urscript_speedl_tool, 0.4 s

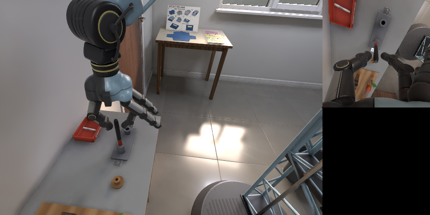R -120 356 344, 0 100 1, 99 0 17, 24, tips 0 -24 176, 30 122 159, 0 23 178, -30 122 159. Camera 1353, 3 64 77, 100 -4 0

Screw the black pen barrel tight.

speedl(in_tool([0.000, -0.001, 0.000, 0.01, 0.00, -1.56]), a=5)
rq_move(215)
set_thumb([0.000, 0.000, 0.000])
set_index([0.000, 0.004, -0.003])
set_middle([0.000, 0.000, 0.000])
set_ring([0.000, 0.000, 0.000])
